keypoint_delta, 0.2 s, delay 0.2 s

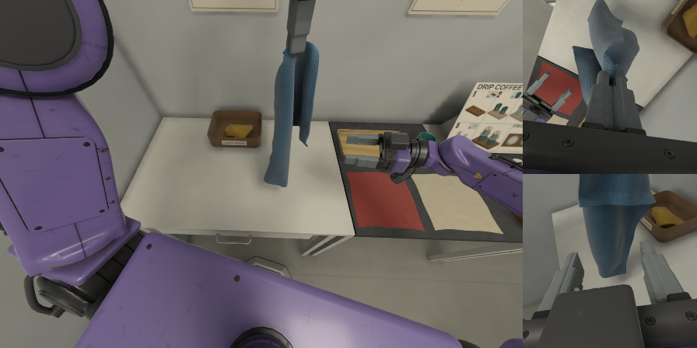R 243 367 310, -92 25 32, 33 0 95, 64. L 64 146 378, 0 100 0, -30 0 95, 5. Base. Head 17 58. Camera 1474, 0 85 53, 100 0 0

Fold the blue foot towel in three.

R500500500 L500500500501500495498500505 B500500500 E499500
